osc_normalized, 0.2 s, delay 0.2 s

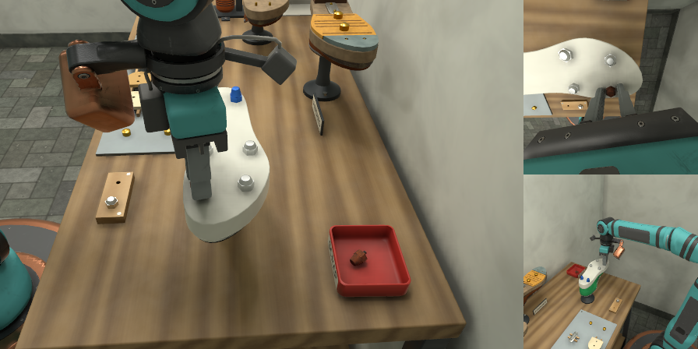R 522 -167 945, 0 -1 -100, 21 -98 1, 24. Camera 561 -528 1263, 6 75 -66, 100 -7 1

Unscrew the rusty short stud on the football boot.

[0.000, 0.000, 0.000, -0.001, 0.001, -0.007, 0.95]
